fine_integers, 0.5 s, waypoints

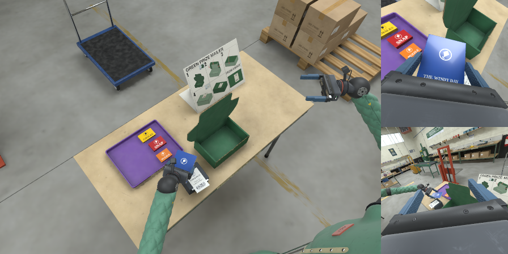R 583 -415 525, 68 73 -7, 73 -68 -5, 110. L 774 96 146, 39 -70 -60, -87 -49 0, 104. Base. Camera 335 470 1393, 39 -37 -84, -65 -76 3
58316,-41495,52470,-18085,-7412,-16527,11000,77386,9573,14600,21266,-12466,10587,10406,0,0,0

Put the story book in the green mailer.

58370,-41553,52434,-18100,-7418,-16514,11000,75673,-4291,13975,18670,-15337,9074,9400,-8,0,6
